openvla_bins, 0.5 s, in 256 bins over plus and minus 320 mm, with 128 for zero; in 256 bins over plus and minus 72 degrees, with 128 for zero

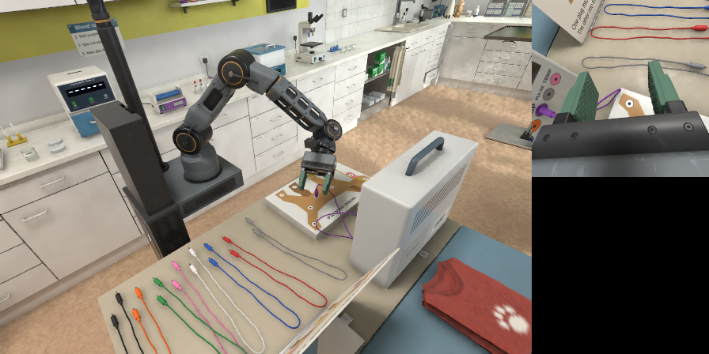R 140 31 806, -29 91 -30, -91 -17 37, 60. Base. Camera 699, -8 -81 -58

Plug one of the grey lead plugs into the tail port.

100 127 135 134 181 166 164 128 128 128
